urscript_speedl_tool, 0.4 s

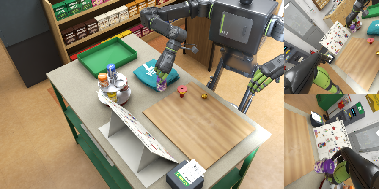R 47 892 950, -33 94 9, -28 -1 -96, 27, tips 16 19 124, 15 76 125, 7 45 63, -10 42 56, -22 42 51. L 440 753 747, 0 100 0, 97 0 23, 96, tips 15 12 123, 21 -106 124, 4 -106 125, -13 -107 122, -28 -104 102. Base. Camera 1955, -4 73 69, 100 6 0

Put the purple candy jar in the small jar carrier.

speedl(in_tool([-0.226, -0.013, 0.084, 0.14, 0.00, 0.38]), a=5) # right
rq_move(225) # right
set_thumb([0.000, 0.000, 0.000]) # right
set_index([0.000, 0.000, 0.000]) # right
set_middle([0.000, 0.000, 0.000]) # right
set_ring([0.000, 0.000, 0.000]) # right
set_little([0.000, 0.000, 0.000]) # right
speedl(in_tool([0.001, -0.001, -0.001, 0.00, 0.00, 0.00]), a=5) # left
rq_move(0) # left
set_thumb([0.000, 0.000, 0.000]) # left
set_index([0.000, 0.000, 0.000]) # left
set_middle([0.000, 0.000, 0.000]) # left
set_ring([0.000, 0.000, 0.000]) # left
set_little([0.000, 0.000, 0.000]) # left
set_base([0.000, 0.000, 0.000])
